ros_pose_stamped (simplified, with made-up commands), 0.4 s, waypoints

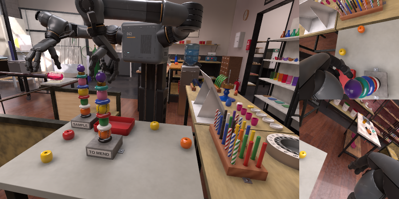R 552 -250 308, 0 0 -100, 100 0 0, 96, tips 17 -13 122, 29 106 123, 6 107 125, -18 107 121. L 579 98 307, 29 -28 -92, 77 -51 39, 31, tips 17 -14 123, 27 -80 125, 6 -44 75, -13 -40 67. Camera 1005 491 401, -86 -40 -31, -43 90 3
right_pose: {position: {x: 0.5524, y: -0.2498, z: 0.3076}, orientation: {x: -0.707, y: -0.707, z: 0.000, w: 0.001}}
right_gripper: {position: 0.0960}
right_thumb: {thumb_x: 0.0168, thumb_y: -0.0127, thumb_z: 0.1219}
right_index: {index_x: 0.0291, index_y: 0.1060, index_z: 0.1235}
right_middle: {middle_x: 0.0056, middle_y: 0.1070, middle_z: 0.1246}
right_ring: {ring_x: -0.0180, ring_y: 0.1068, ring_z: 0.1211}
left_pose: {position: {x: 0.5788, y: 0.0983, z: 0.3072}, orientation: {x: 0.865, y: 0.458, z: 0.065, w: 0.193}}
left_gripper: {position: 0.0310}
left_thumb: {thumb_x: 0.0170, thumb_y: -0.0141, thumb_z: 0.1233}
left_index: {index_x: 0.0265, index_y: -0.0795, index_z: 0.1250}
left_middle: {middle_x: 0.0056, middle_y: -0.0438, middle_z: 0.0750}
left_ring: {ring_x: -0.0131, ring_y: -0.0403, ring_z: 0.0667}

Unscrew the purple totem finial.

right_pose: {position: {x: 0.5518, y: -0.2496, z: 0.3080}, orientation: {x: -0.705, y: -0.709, z: 0.000, w: 0.000}}
left_pose: {position: {x: 0.5785, y: 0.0985, z: 0.3078}, orientation: {x: 0.865, y: 0.459, z: 0.065, w: 0.194}}
left_gripper: {position: 0.0249}
left_thumb: {thumb_x: 0.0170, thumb_y: -0.0189, thumb_z: 0.1233}
left_index: {index_x: 0.0265, index_y: -0.0740, index_z: 0.1250}
left_middle: {middle_x: 0.0056, middle_y: -0.0442, middle_z: 0.0751}
left_ring: {ring_x: -0.0131, ring_y: -0.0398, ring_z: 0.0669}
